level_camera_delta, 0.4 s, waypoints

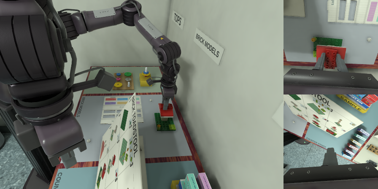R -122 280 173, 0 100 0, 62 0 -78, 0. L 139 536 643, 1 100 0, -5 0 100, 31. Base. Camera 642, 2 59 80, 100 -4 0

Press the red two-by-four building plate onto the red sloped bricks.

R504501499500500500501 L499514501500500502469 B500500500
